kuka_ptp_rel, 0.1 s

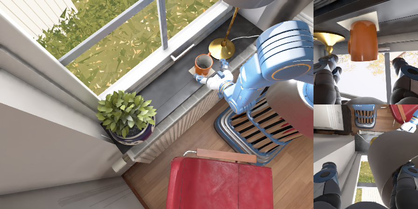R joints -37 37 2 47 -18 108 -54, 446 31 518, 0 0 -100, 0 100 0, 115, tips 0 -72 116, 15 70 118, -15 70 118. L joints 36 39 -21 136 -64 -70 -99, 396 333 106, 88 -25 -41, 28 96 1, 107, tips 0 66 116, 15 -64 118, -15 -64 118. Torso joints 310. Camera 194 719 862, 30 -14 -94, -65 -76 -10

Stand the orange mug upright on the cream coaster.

L: PTP_REL {A1 1.44, A2 -2.51, A3 -1.69, A4 0.99, A5 -3.72, A6 -0.25, A7 1.22}
L: GRIP(108.1)
